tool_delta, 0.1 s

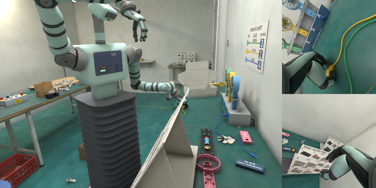R -3 -29 730, -1 100 0, 55 0 -84, 35, tips 12 15 104, 18 63 106, 4 63 105. L 293 485 1253, 10 96 24, -93 0 37, 6, tips 15 -25 90, 15 -50 92, 6 -38 53. Base. Camera 485, -2 27 96, 100 7 0

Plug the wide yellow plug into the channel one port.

R500500500500500500499t500500500i500500500 L498500500500474500496t500497499i500504499m500501501 B500500500
